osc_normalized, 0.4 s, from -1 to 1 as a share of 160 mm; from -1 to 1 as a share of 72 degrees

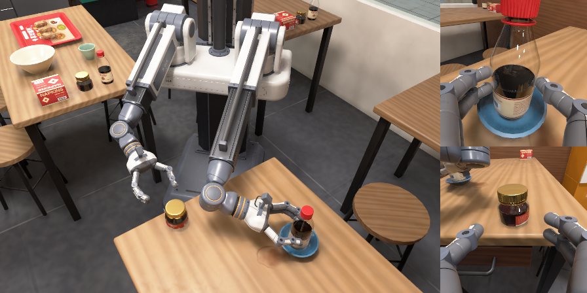R 627 -45 53, 64 72 -26, 75 -67 0, 77, tips 0 -48 146, 12 46 146, -12 47 146. L 689 363 70, 4 97 -26, 100 -4 1, 55, tips 0 36 145, 12 -35 147, -12 -35 146. Camera 1202 253 833, -71 -14 -69, -20 98 1

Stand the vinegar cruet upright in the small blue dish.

[0.000, 0.000, 0.000, 0.000, 0.000, 0.000, -0.23, 0.000, 0.000, 0.000, 0.000, 0.000, 0.000, 0.000, 0.000, 0.000, -0.010, -0.282, 0.068, 0.000, 0.000, 0.000, -0.36, 0.000, 0.086, 0.000, 0.000, -0.085, 0.000, 0.000, -0.085, 0.000]
